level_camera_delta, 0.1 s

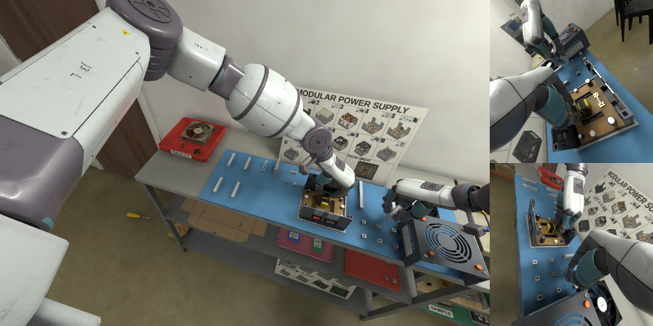R 450 579 314, -1 100 0, -52 0 86, 0, tips 22 45 153, 24 75 155, 9 56 78. L 284 607 406, -1 100 8, -95 -4 30, 12, tips 22 -35 153, 23 -80 154, 9 -55 83. Base. Head 14 48. Camera 1518, 0 75 67, 100 0 0

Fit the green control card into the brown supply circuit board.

R500500500t501508498i501493498m500500500 L498500501498500495488t501494499i501505499m500500500 B500500500
